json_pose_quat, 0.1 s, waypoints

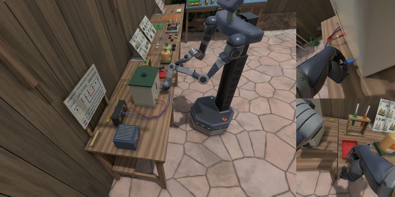R 440 -64 910, 29 33 -90, 76 -65 0, 15, tips 17 26 107, 17 68 108, 6 44 74, -10 40 66, -22 39 60. L 627 96 840, 30 -13 -94, -38 -93 0, 0, tips 16 -38 104, 18 -56 109, 7 -45 63, -11 -43 56, -22 -42 51. Base. Camera 779 1212 1868, 1 -71 -71, -98 13 -14
{"right": {"position": [0.440, -0.064, 0.910], "rotation": [0.093, -0.885, -0.407, -0.206], "gripper": 0.015, "thumb": [0.017, 0.026, 0.107], "index": [0.017, 0.068, 0.108], "middle": [0.006, 0.044, 0.074], "ring": [-0.010, 0.040, 0.066], "little": [-0.022, 0.039, 0.060]}, "left": {"position": [0.627, 0.096, 0.840], "rotation": [0.034, 0.968, -0.189, 0.163], "gripper": 0.000, "thumb": [0.016, -0.038, 0.104], "index": [0.018, -0.056, 0.109], "middle": [0.007, -0.045, 0.063], "ring": [-0.011, -0.043, 0.056], "little": [-0.022, -0.042, 0.051]}, "base": [0.000, 0.000, 0.000]}

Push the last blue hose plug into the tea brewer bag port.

{"right": {"position": [0.441, -0.065, 0.909], "rotation": [0.095, -0.885, -0.406, -0.206], "thumb": [0.018, 0.026, 0.107], "little": [-0.021, 0.039, 0.060]}, "left": {"position": [0.637, 0.088, 0.846], "rotation": [0.033, 0.964, -0.201, 0.170], "thumb": [0.021, -0.059, 0.090], "index": [0.025, -0.032, 0.090], "ring": [-0.010, -0.043, 0.056]}, "base": [0.000, 0.000, -0.001]}
